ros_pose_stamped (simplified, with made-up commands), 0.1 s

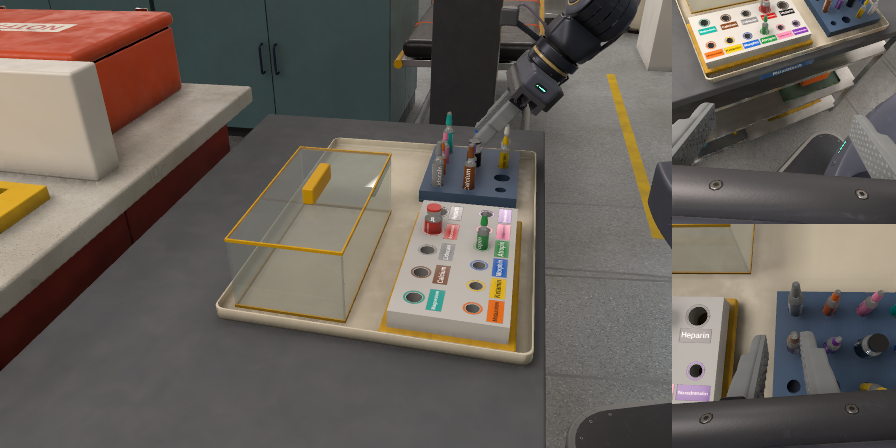R 441 -198 927, 59 -17 -79, -28 -96 0, 26. L 273 217 1081, 43 -61 -66, -77 -63 8, 110. Camera 745 650 1287, -7 -86 -51, -99 11 -4
right_pose: {position: {x: 0.4413, y: -0.1975, z: 0.9274}, orientation: {x: 0.937, y: -0.132, z: 0.319, w: 0.044}}
right_gripper: {position: 0.0259}
left_pose: {position: {x: 0.2729, y: 0.2175, z: 1.0815}, orientation: {x: 0.830, y: -0.377, z: 0.355, w: 0.207}}
left_gripper: {position: 0.1100}

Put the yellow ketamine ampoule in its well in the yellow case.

right_pose: {position: {x: 0.4081, y: -0.2374, z: 0.9234}, orientation: {x: 0.928, y: -0.187, z: 0.316, w: 0.064}}
left_pose: {position: {x: 0.2730, y: 0.2175, z: 1.0815}, orientation: {x: 0.830, y: -0.377, z: 0.356, w: 0.206}}
